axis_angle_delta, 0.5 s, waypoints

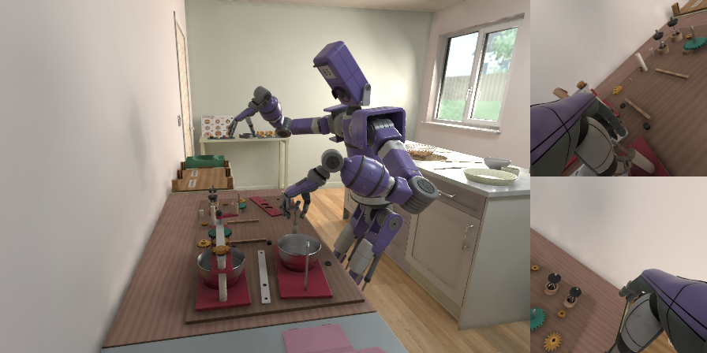R 533 -217 343, 0 0 -100, 100 0 0, 96, tips 15 -12 123, 21 106 124, 4 106 125, -13 107 122. L 414 351 150, 2 0 -100, -97 25 -2, 29, tips 15 -25 124, 24 -68 125, 6 -69 125, -10 -40 66. Base. Camera 668 1226 542, -16 -95 -28, -99 17 0

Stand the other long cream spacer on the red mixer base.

right position: 0.0 0.0 0.0; thumb: 0.0 0.0 0.0; index: 0.0 0.0 0.0; middle: 0.0 0.0 0.0; ring: 0.0 0.0 0.0
left position: 1.7 -1.6 6.9; rotation: 0.00 0.06 1.00 1.0; gripper: 2.9; thumb: 0.0 -0.1 0.0; index: 0.0 -0.1 0.0; middle: 0.0 0.0 0.0; ring: 0.0 0.0 0.0
base: 0.0 0.0 0.0
